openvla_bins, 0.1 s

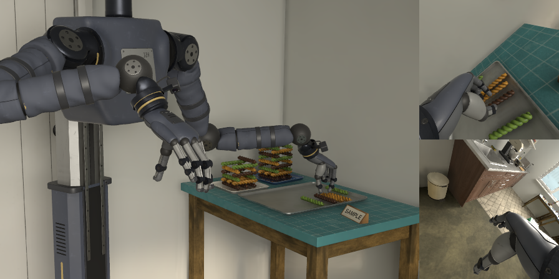R -51 75 1122, 0 99 16, 82 10 -56, 96, tips 15 -12 123, 21 106 124, 4 106 125, -13 107 122, -28 104 102. L 395 170 2033, -1 99 17, -88 8 -48, 10, tips 15 -29 124, 15 -65 126, 6 -43 74, -10 -40 66, -22 -39 59. Base. Camera 541, 0 -99 -16

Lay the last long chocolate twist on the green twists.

128 128 128 128 128 128 255 128 128 128 128 128 128 128 128 128 128 128 128 128 128 128 128 134 128 128 128 128 27 128 128 128 128 128 128 128 128 128 128 128 128 128 128 128 128 128 128
